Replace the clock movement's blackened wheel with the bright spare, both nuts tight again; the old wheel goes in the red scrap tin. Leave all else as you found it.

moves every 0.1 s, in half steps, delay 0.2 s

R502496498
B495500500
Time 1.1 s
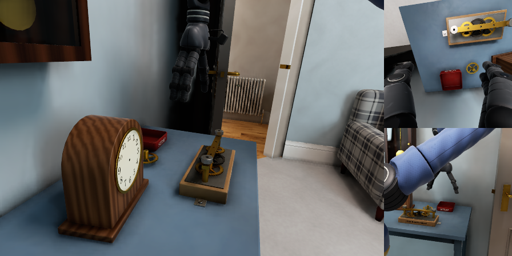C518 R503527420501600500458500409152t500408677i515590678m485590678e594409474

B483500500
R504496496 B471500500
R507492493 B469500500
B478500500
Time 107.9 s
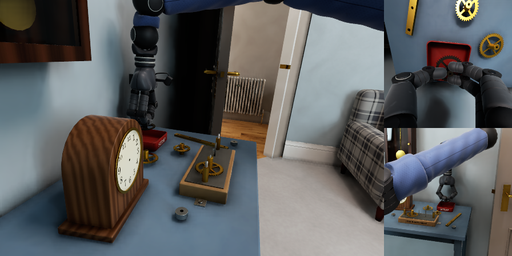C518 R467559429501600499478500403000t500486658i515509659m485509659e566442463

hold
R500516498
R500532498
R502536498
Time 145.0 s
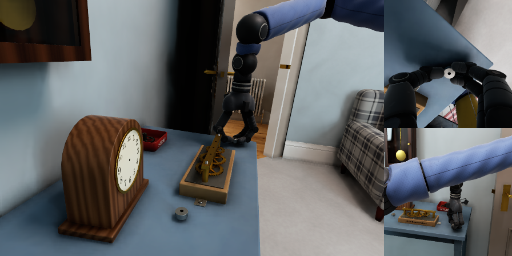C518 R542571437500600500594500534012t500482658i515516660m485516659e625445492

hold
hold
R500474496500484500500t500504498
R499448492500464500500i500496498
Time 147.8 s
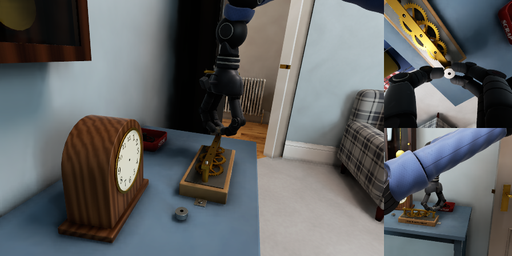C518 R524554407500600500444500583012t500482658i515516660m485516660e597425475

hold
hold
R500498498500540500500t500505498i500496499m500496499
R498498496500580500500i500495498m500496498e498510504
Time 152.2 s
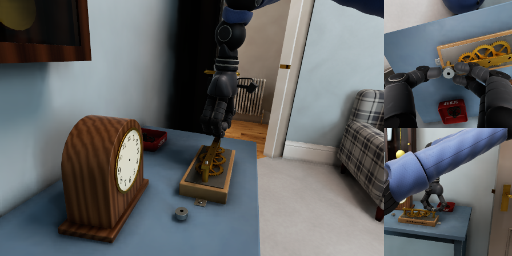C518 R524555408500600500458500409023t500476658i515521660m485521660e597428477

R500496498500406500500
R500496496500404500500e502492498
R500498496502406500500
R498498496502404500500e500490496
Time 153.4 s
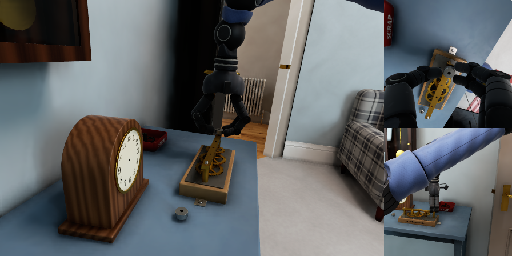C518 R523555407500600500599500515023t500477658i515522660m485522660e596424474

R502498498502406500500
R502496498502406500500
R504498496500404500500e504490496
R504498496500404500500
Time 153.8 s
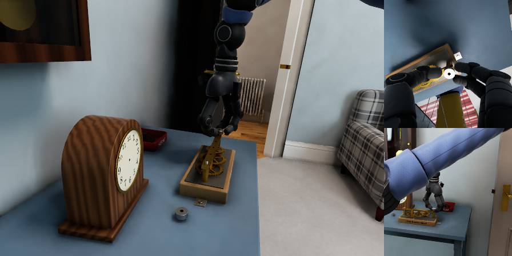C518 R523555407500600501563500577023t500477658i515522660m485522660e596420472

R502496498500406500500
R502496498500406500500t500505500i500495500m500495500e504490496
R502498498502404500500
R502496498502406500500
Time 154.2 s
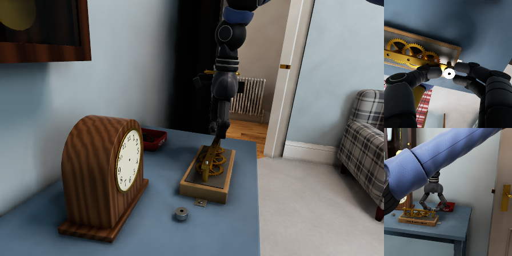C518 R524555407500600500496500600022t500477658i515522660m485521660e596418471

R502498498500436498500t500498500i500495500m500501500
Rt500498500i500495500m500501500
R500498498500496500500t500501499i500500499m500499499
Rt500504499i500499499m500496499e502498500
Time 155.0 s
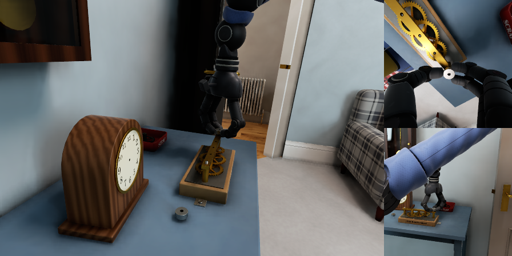C518 R524555407500600500444500583015t500480658i515516660m485518660e596415468

R500496498500516500500e502524516
R500496498500552500500t500504498i500497499m500496499e503548530
R500498498500582500500
R500498498500594502500t500504498m500495498
R500498496500596502500t500505497i500497499m500495498e501516510
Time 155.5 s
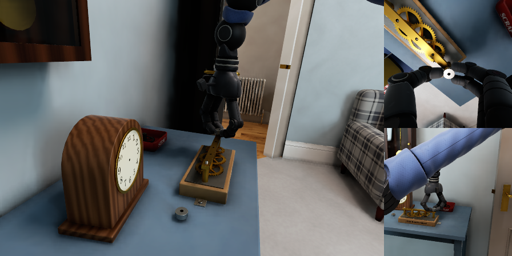C518 R524555407500600500459500591014t500480658i515516659m485518660e596419471

R500498498500596500500t500506497
R500498498500596500500
R500498498500596500500e501516508
R500496498500596500500
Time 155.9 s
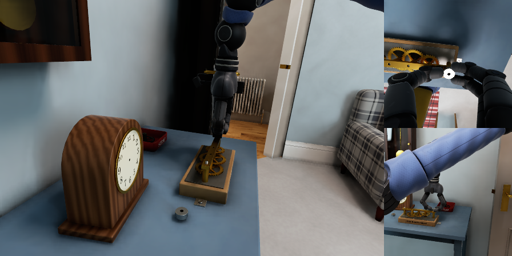C518 R523555407500600500529500596013t500481658i515515659m485517660e596423474

R502496498500596500500e503514508
R502498498500596500500
R502498498500594500500e503516510
R502498498500596502500
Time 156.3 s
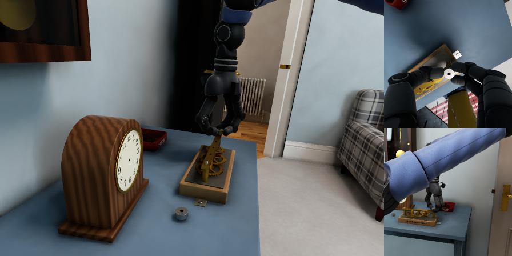C518 R523555407500600500586500551013t500481658i515515660m485517660e596426475

R502498498500596502500e503514508
R502498498500596500500
R502498498500594500500
R502498498500592500500e502500502
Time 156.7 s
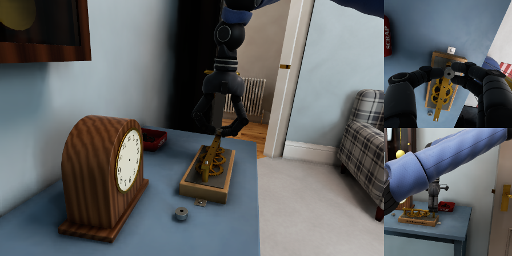C518 R523555407500600500598500482012t500481658i515515659m485517660e597429476

R502498498500594500500e502492498
R502498496500596500500
R502498498500596502500e505514508
R502498498500596502500
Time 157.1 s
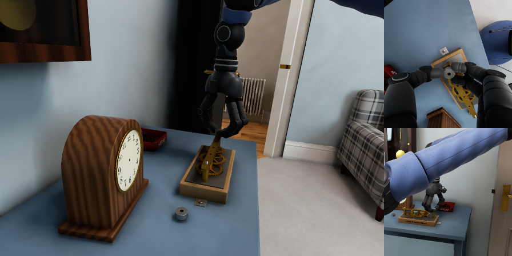C518 R524555408500600500563500422012t500481658i515515659m485516660e597429477

R502498496500596500500e501514506
R502498496500596500500
R502498496500596500500e501514506
R502498496500596500500m500495497
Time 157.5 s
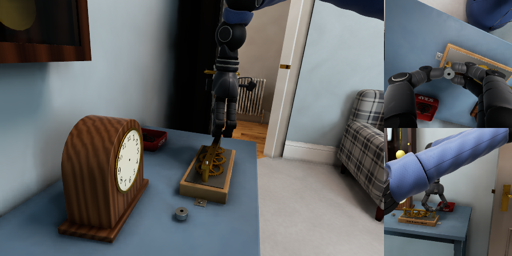C518 R524555408500600500496500400012t500481658i515515659m485516660e597431478

R500498496500596500500e501514506
R500498496500596500500
R502496496500594500500e503514508
R500498496500596500500
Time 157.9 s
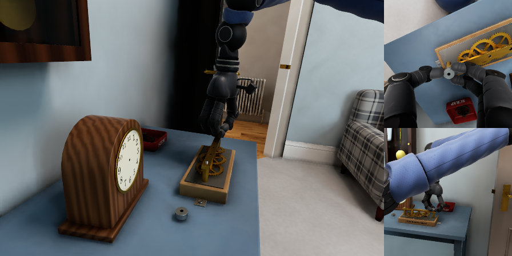C518 R524555407500600500430500429012t500481658i515515659m485516659e597433479

R500498496500596500500e501512506
R500496498500582500500t500503499i500499500m500497499
R500498498500544500500t500501500i500500501m500499500
R500498498500498500500t500499500i500501500m500501500
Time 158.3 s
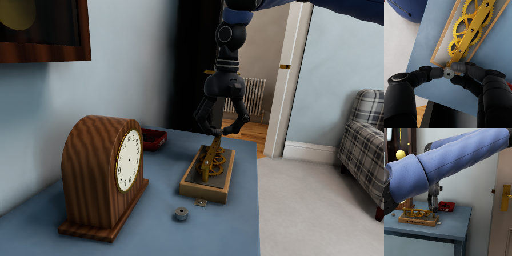C518 R524555407500600500400500493012t500481658i515514659m485516659e597436479

R502498500500450500500t500498500i500503500m500503500e506494501
R502498500500416500500t500497500i500504500m500504500
R500498500502404500500t500497500i500504500m500504500
R500498498502402500500i500504500e502494500
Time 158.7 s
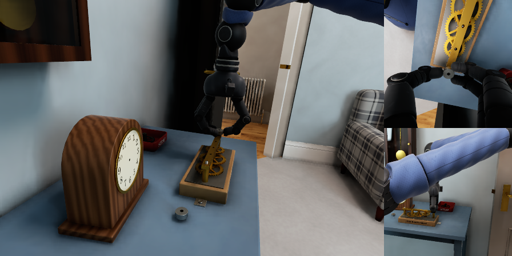C518 R524555407500600500400500495015t500479659i515516660m485517660e597436479

R500496498500404500500t500499500m500502500
R500496498500404500500e504492498
R500498500500404500500i500501500
R500498498502404500500i500501500e500492496
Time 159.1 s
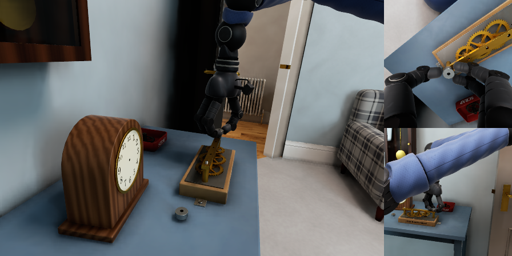C518 R524555407500600500429500430022t500476659i515521660m485521660e597434479

R500498498502404500500
R500496496500404500500e499492494
R500496498500404500500
R500496498502404500500e500492496
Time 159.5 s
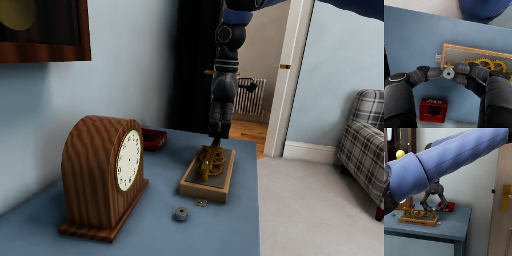C518 R524555408500600500494500400023t500476659i515522660m485522660e597432478

R500498496502404500500
R500498496500404500500e499492494
R500498496500404500500
R500496496500404500500
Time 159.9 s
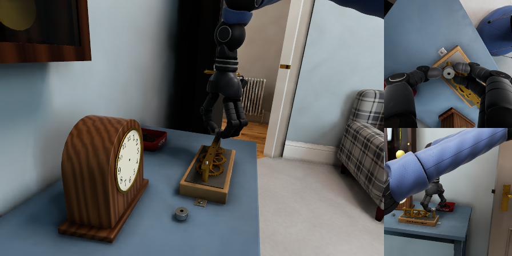C518 R523555407500600500562500421023t500476659i515522660m485522660e596429477

R500496496502406500500e500490496
R500498496502406500500
R502498496502404500500e499488494
R502498496500404500500
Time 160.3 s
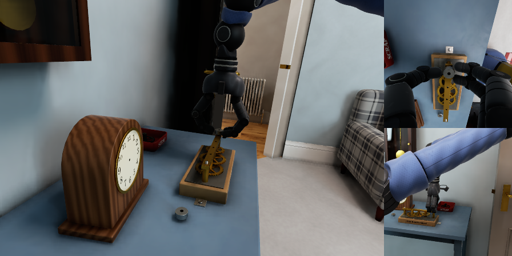C518 R523555407500600500598500483023t500476659i515522660m485522660e596426475

R502496496500402500500e504490496
R502496498500404500500
R502496496500404500500e502490496
R504498496500406500500
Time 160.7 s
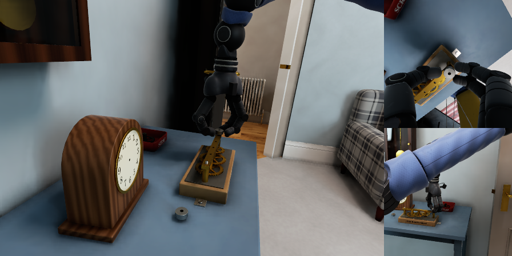C518 R523555407500600500585500553023t500476659i515522660m485522660e596423473

R504498498502404500500
R502498498502404500500t500504500i500497500m500497500e501490494
R502496498500402500500t500506500i500495500m500495500
R502496498500406500500e504490496
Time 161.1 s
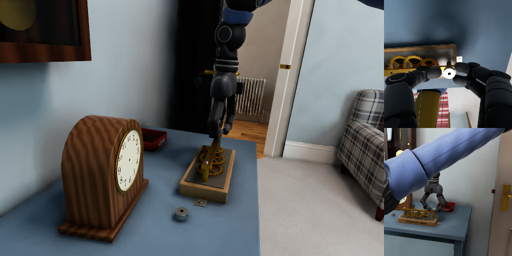C518 R524555407500600500528500596023t500476659i515522660m485522660e596421472

R504498500500434500500t500504500i500495500m500495500
R502498498500472500500t500498500i500495500m500495500
Ri500495500m500500501
Rt500501498i500500499m500499499
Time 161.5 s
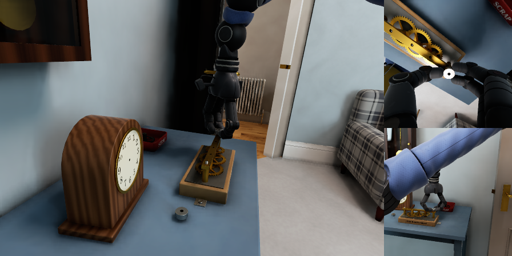C518 R524555407500600500464500593014t500481659i515517660m485517660e596418471

Rt500504497i500499498m500498498
R500496496500528500500t500506498i500498498m500496498e500536520
R500496496500568500500t500504499m500498499
R500498498500592500500i500497499m500496498
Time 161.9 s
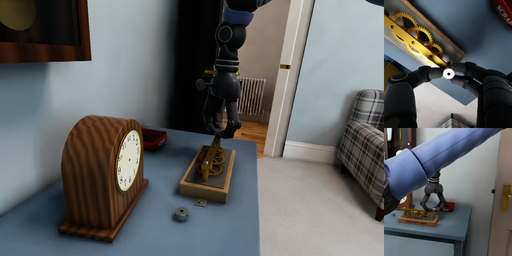C518 R524555407500600500462500593013t500480658i515516660m485516660e596418471

R500498498502596500500t500504499i500497499m500495498
R500498498500596500500t500505498i500496499
R500498498500596500500e503518510
R500498498500594500500t500505498i500495498m500494497
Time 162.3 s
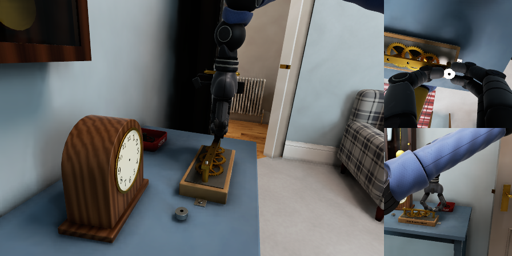C518 R524555407500600500521500598011t500482658i515515659m485516660e596425474

R500498498500596500500e501514508
R502498498500596500500
R502496498500596500500
R502498498500594502500e503514506
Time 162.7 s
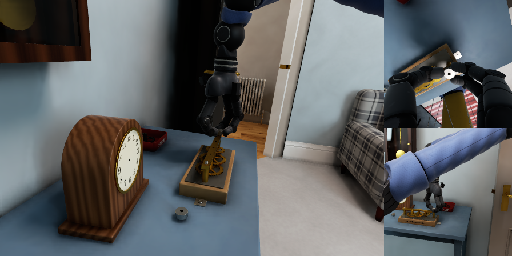C518 R523555407500600500581500558011t500482658i515514659m485516660e596428476

R502498498502594502500
R502496498500592500500e500496496
R502498498500592500500
R502498498500594500500e503508506
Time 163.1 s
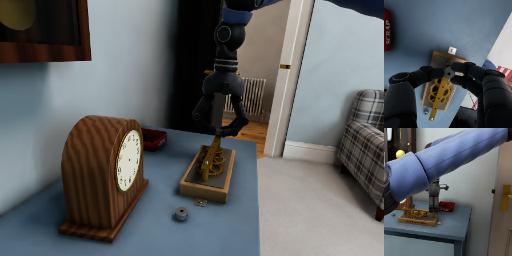C518 R523555407500600500599500490011t500482658i515514659m485515660e596430477

R502498498500596500500
R502498498500594500500e503514508
R502496498500594500500
R502496496500596500500e505512510
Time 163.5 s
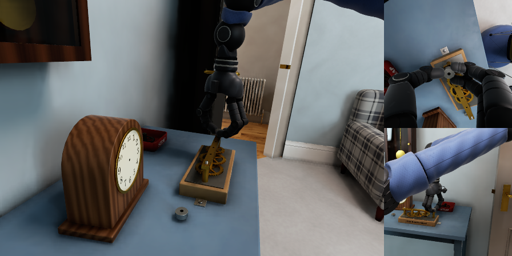C518 R524555408500600500569500427010t500482658i515514659m485515660e596430477

R502498496500596502500
R502496496500596502500e503516508
R502496496500596500500
R502498496500596500500e503512508
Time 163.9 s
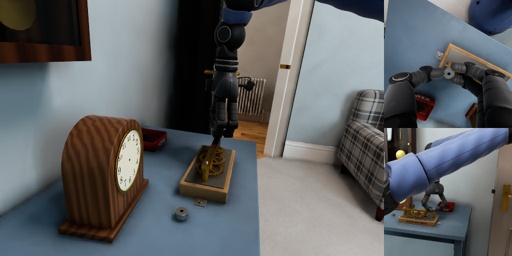C518 R524555408500600500504500400010t500481658i515514659m485515660e597433478

R502498496500598500500
R502496496500596500500e503512506
R502496496498596500500
R502496496500596502500e503512506
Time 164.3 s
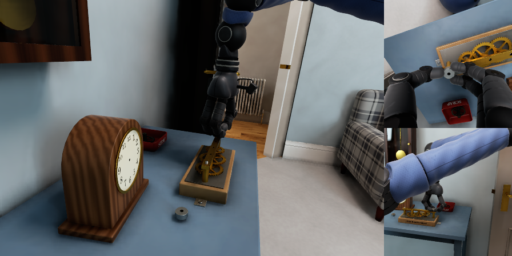C518 R524555407500600500436500423010t500481658i515514659m485515660e597435479

R502498496500588500500t500505498i500498499m500496498
R500498496500556500500t500501499i500499499m500499499e500500500
R500496496500516500500t500499500i500501500m500501500e503478494
R500496498500468500500t500498500i500502500m500502500e505468489
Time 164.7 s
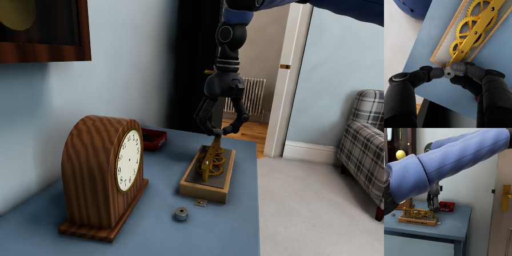C518 R524555407500600500402500482011t500481658i515514659m485515660e597437480

R500496498500434500500t500497500i500503500m500503500
R502498500500420500500t500496500i500504500m500505500e504490496
R500498500500412500500t500496500i500506500m500506500
R500496500502408500500e502492498
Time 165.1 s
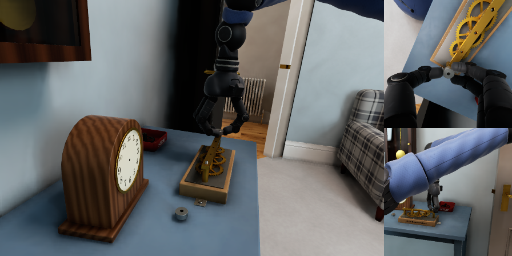C518 R524555407500600500405500467015t500479659i515516660m485517660e597432478

R500498498502408500500t500499500m500502500
R500498498500408500500t500501500e502494498
R500498498500410500500e505506506
R500496498500412500500
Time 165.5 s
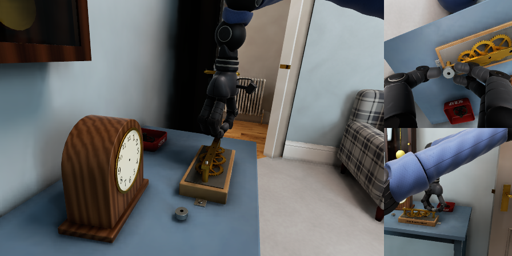C518 R524555407500600500448500415024t500475659i515522660m485522660e597430477

R500498498502408500500
R500498498502406500500e500494498
R500498496500404500500
R500496496500404500500e502490496
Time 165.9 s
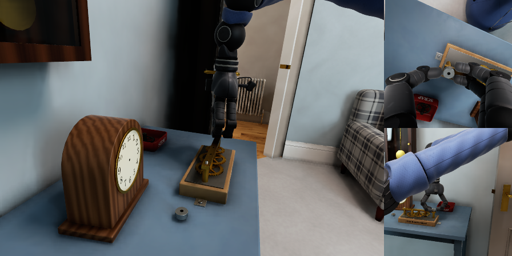C518 R524555408500600500514500401023t500476659i515522660m485522660e597430477

R500496496502404500500
R500496496502404500500e500490496
R500498496500404500500
R500498496500404500500e502492496
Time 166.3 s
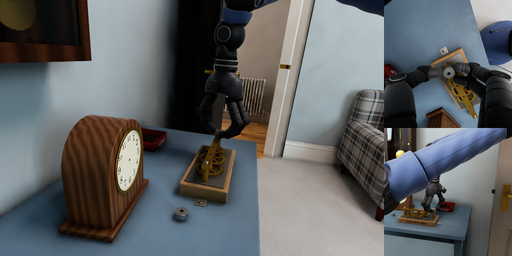C518 R523555407500600500577500436023t500476659i515522660m485522660e596427475

R500498496500404500500
R502496496500404500500e502490496
R502496498502404500500
R502496496502402500500e499490494
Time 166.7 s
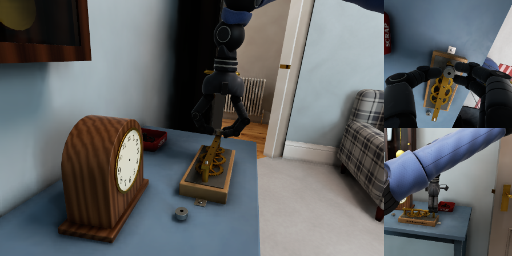C518 R523555407500600500600500503023t500476659i515522660m485522660e596424474

R502498496500402500500
R502498496500402500500e504490496
R504498498500404500500
R502496496500404500500e501488494
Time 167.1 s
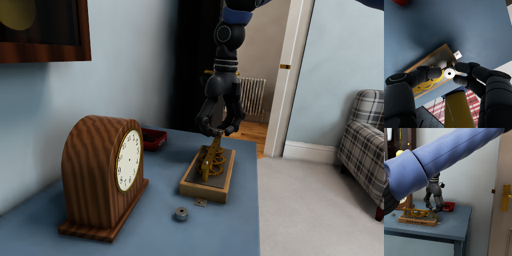C518 R523555407500600500571500570023t500476659i515522660m485522660e596422472

R502496498500406500500t500504500i500496500m500496500
R504498498502404500500t500505500i500495500m500495500
R504498498502406500500t500505500m500495500e499490494
R502496498500440500500t500504500i500495500m500495500
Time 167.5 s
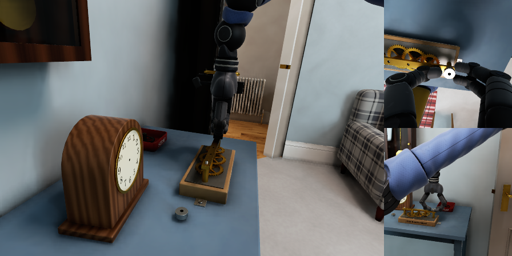C518 R524555407500600500507500600022t500477659i515521660m485522660e596418471

R500496498500478500500t500498500i500495500m500495500
Rt500499499i500500501m500499499
Rt500502498i500500499m500499499
R502498496500506500500t500505497i500499498m500498498
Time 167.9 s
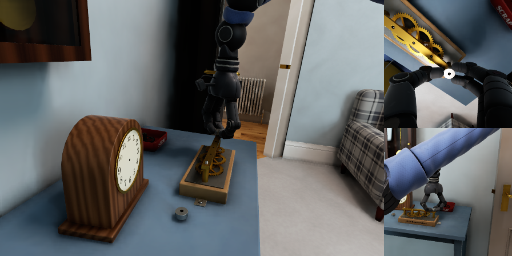C518 R524555407500600500462500592014t500480659i515516660m485517661e596416470

R502498496500538500500e503540524
R500496498500574500500t500503499
R500496498500590500500i500498499
R500496498500596500500m500497499
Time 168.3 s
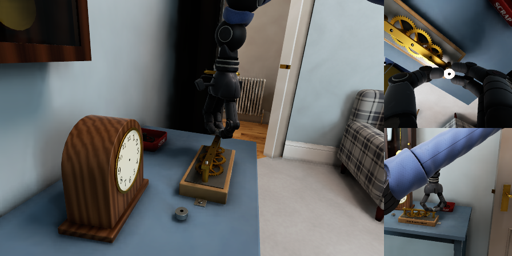C518 R524555406500600500473500596012t500482657i515516659m485517660e596420471

R498498498500596500500t500504498i500497499m500496498
R500498498500596500500e501514508
R500496498500596502500t500505498i500496499m500495499
R500496498500596502500
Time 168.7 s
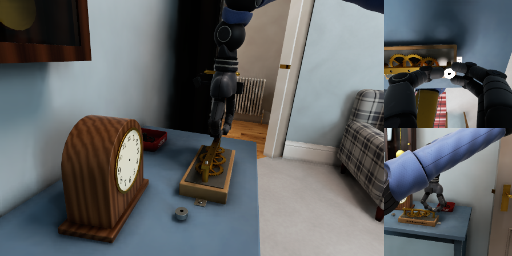C518 R524555407500600500542500591012t500482658i515516659m485516659e596425474

R500498498500596500500e501514508
R502498498500596500500t500505498i500496498
R502496498500596500500
R502498500500596500500e503514508
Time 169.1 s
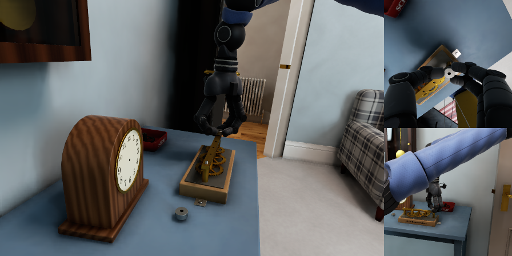C518 R523555407500600500592500540011t500482658i515515659m485515660e596427476

R502498498500596500500
R502496498500596500500e502504504
R502498498500594500500e502498500
R502498498500592500500
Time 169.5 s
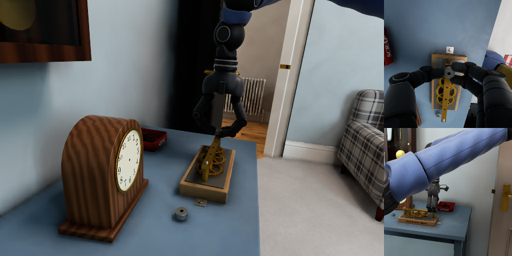C518 R523555407500600500595500469011t500482658i515515659m485515660e596430477

R502496498500594500500e505510506
R504498498500594500500
R504498496500596500500e501514506
R502496496500596500500
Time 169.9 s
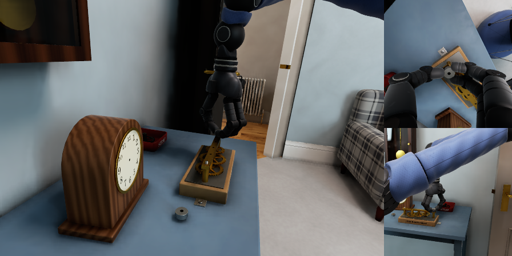C518 R523555408500600500552500414011t500482658i515515659m485515660e597430477

R504496496500596500500e503514508
R504498496500596502500
R502498496500596500500e501514506
R502496496500596500500
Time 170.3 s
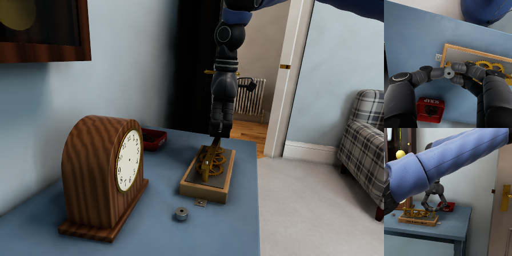C518 R524555408500600500482500402011t500482658i515515659m485515660e597432478

R501496494500594500500e500512504
R501498494500596500500
R501496494500598500500e501514506
R501496494500584500500t500504498i500498499m500497498
